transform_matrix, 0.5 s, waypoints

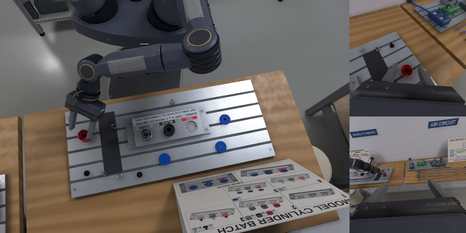R 237 -498 274, 91 30 -30, 31 -95 -2, 110. L 562 -92 62, 65 -24 -72, -34 -94 0, 56. Base. Camera 759 202 876, -32 1 -95, -10 99 4
right matrix: 0.287 0.311 0.906 0.237 0.077 -0.950 0.301 -0.498 0.955 -0.016 -0.297 0.274; gripper: 0.110
left matrix: 0.678 -0.343 0.651 0.562 -0.247 -0.939 -0.238 -0.092 0.693 0.001 -0.721 0.062; gripper: 0.056
base: 0.000 0.000 0.000

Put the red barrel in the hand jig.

right matrix: 0.286 0.311 0.907 0.237 0.078 -0.950 0.301 -0.498 0.955 -0.015 -0.296 0.274
left matrix: 0.710 -0.148 0.688 0.567 -0.108 -0.989 -0.101 -0.093 0.695 -0.002 -0.719 0.031
